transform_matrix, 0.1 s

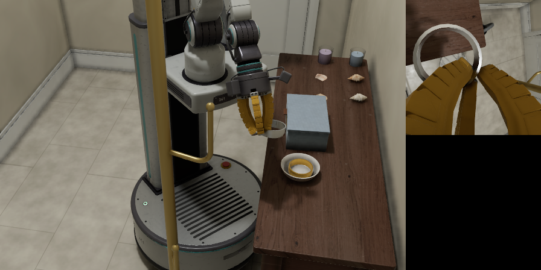R 517 -145 217, 56 -18 -81, 63 -54 55, 7. Camera 1238 -798 970, -65 44 -62, 56 83 -1
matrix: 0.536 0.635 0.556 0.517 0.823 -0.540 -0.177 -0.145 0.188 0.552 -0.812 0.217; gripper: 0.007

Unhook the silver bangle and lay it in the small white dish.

matrix: 0.426 0.731 0.534 0.524 0.893 -0.435 -0.117 -0.100 0.147 0.526 -0.837 0.186; gripper: 0.002
